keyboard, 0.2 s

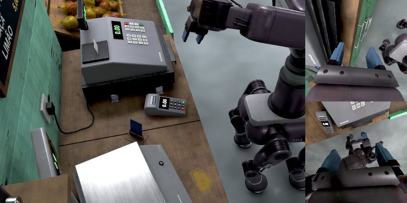R -19 603 1117, 0 100 1, -4 -1 100, 94. L 105 911 1176, -36 93 -4, 92 37 15, 60. Camera 1007, -6 75 66, 100 8 0

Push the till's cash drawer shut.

esc
